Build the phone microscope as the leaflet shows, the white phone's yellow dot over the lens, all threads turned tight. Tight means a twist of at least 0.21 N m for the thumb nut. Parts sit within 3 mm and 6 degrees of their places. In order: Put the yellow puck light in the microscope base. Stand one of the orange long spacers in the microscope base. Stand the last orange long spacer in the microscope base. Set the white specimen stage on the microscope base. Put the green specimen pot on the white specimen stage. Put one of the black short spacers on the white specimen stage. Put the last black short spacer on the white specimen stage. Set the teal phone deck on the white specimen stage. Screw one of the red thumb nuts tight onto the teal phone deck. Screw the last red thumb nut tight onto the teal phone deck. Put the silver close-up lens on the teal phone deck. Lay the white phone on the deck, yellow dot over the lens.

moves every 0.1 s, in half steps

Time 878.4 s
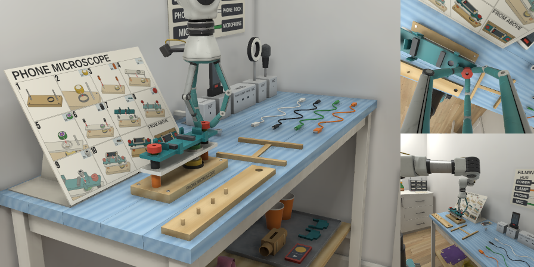C516 R499577533500600500566500575023t500482698i514510698m485510699e575478570

R500498498500656502500e504492501
R500498498500654502500
R499498496500654500500
R499498496500656500500e498492498
R500498498500656500500
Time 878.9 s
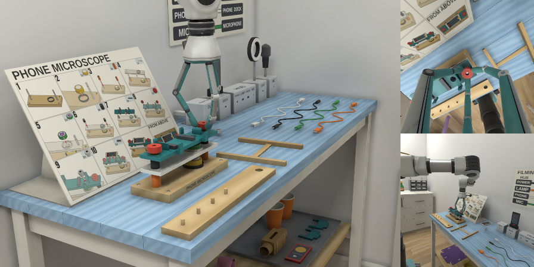C516 R499577533500600500599500483022t500482698i514510698m486510699e575476570

R500498498500656500500
R500498498500656500500i467480484m532477483e502490500
R500498498500656500500
R500498498500656500500
R500498498500656500500
